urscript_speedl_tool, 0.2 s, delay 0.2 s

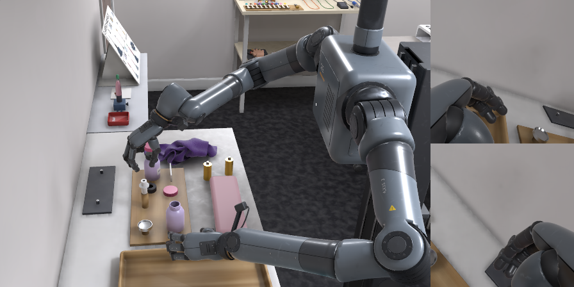R -191 824 1243, 0 100 1, -94 0 -35, 30, tips 17 24 123, 26 70 125, 6 70 124, -13 40 66. L -49 870 988, -30 50 81, 94 0 35, 68, tips 17 -4 123, 27 -89 125, 6 -89 125, -16 -89 121. Base. Camera 1002, 1 51 86, 100 -2 0

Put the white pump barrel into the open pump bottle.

speedl(in_tool([-0.005, 0.001, 0.004, 0.00, 0.00, 0.00]), a=5) # right
rq_move(175) # right
set_thumb([0.000, 0.000, 0.000]) # right
set_index([0.000, 0.000, 0.000]) # right
set_middle([0.000, 0.000, 0.000]) # right
set_ring([0.000, 0.000, 0.000]) # right
speedl(in_tool([0.000, 0.000, 0.000, 0.00, 0.00, 0.00]), a=5) # left
rq_move(74) # left
set_thumb([0.000, 0.000, 0.000]) # left
set_index([0.000, 0.000, 0.000]) # left
set_middle([0.000, 0.000, 0.000]) # left
set_ring([0.000, 0.000, 0.000]) # left
set_base([0.000, 0.000, 0.00])
